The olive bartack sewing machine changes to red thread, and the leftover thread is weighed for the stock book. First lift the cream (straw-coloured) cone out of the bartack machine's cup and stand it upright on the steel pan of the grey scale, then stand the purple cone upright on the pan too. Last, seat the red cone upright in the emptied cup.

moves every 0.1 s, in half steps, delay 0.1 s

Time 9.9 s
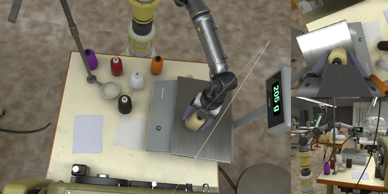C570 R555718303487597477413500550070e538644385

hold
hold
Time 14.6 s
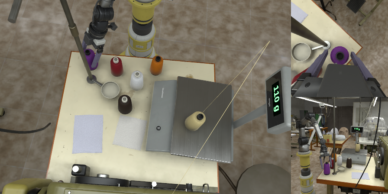C570 R450739377466591476443500582077e492621428

R495514495
hold
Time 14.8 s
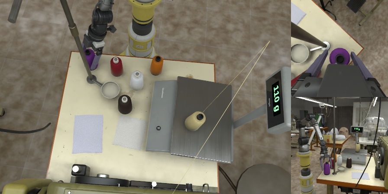C570 R450741376466591476443500582077e491623427

hold
R500500500
R500500500500500500460
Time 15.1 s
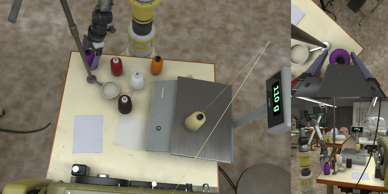C570 R449742376466591476443500582077e491624427

R500500500500500500460
R500500500500500500460
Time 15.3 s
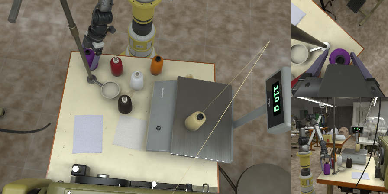C570 R449742376466591476443500582067e491624427

R500500502500500500460
R500500500500500500490
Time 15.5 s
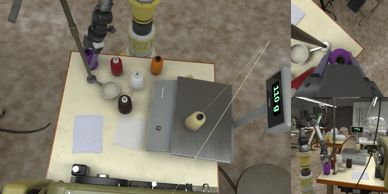C570 R449742376466591476443500582054e491624427

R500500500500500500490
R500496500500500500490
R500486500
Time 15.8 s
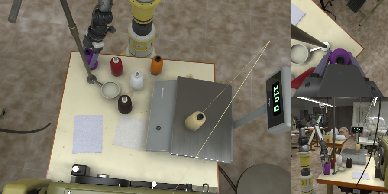C570 R449742376466591476443500582054e491624427

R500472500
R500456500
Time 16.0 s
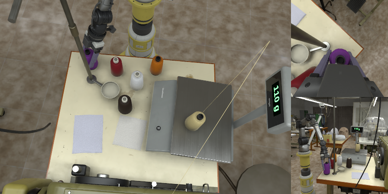C570 R449741376466591476443500582054e491623427

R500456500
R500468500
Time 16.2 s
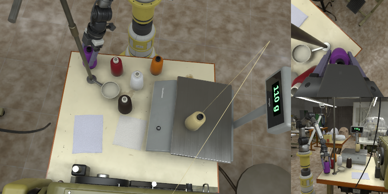C570 R449736376466591476443500582055e492619428

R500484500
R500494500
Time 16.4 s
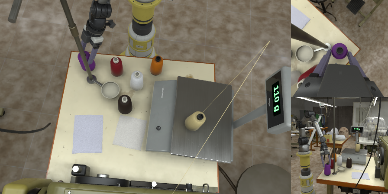C570 R449732376466591476443500582055e492616429

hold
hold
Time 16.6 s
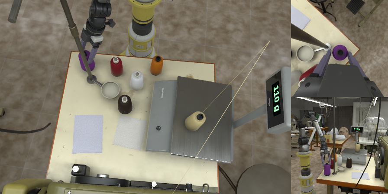C570 R449731376466591476443500582055e492615429

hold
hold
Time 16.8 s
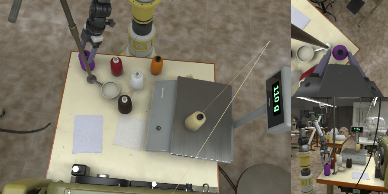C570 R449731376466591476443500582055e492615429

hold
R500500500500500500527
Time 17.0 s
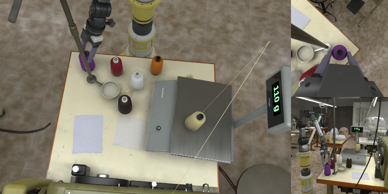C570 R449731376466591476443500582050e492615429

hold
hold
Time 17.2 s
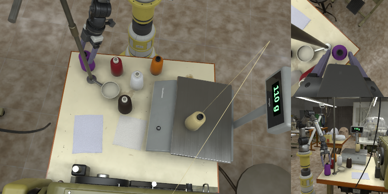C570 R449731376466591476443500582067e492615429

hold
hold
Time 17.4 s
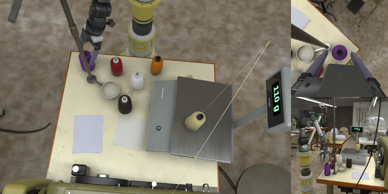C570 R449731376466591476443500582077e492615429

R502494502
R505484505
R513468508
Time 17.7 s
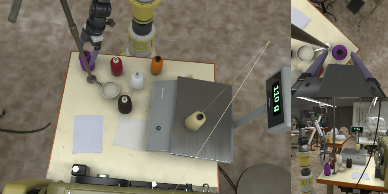C570 R449731376466591476443500582077e492615429

R520450513
R520444515502496498500
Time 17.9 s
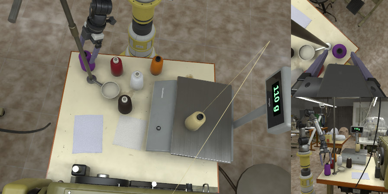C570 R451727377466591476443500582077e494612431

R514450512505490495500
R509466507507482491500
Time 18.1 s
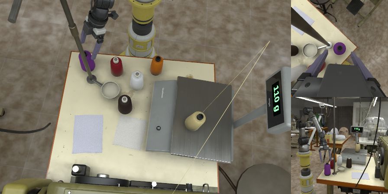C570 R453721379466591476442500581077e496608435

R501482506509474491500
R495494503509468491500
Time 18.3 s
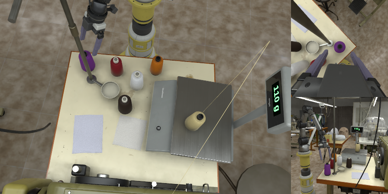C570 R454717380471593476437500577077e496604436

R492500501507466493500
R490504499505466495500
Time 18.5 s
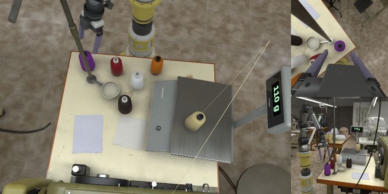C570 R454716380477594476428500570077e495602436

R490508499505466495500
R490514499506470497500
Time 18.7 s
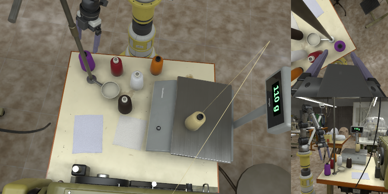C570 R453716380482595475420500560077e493603435

R490524497506474497500
R491542493504482499500
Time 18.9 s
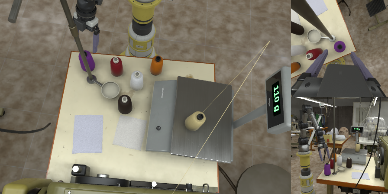C570 R452718380486596476414500550077e490603434

R490564486502490500500
R490572483
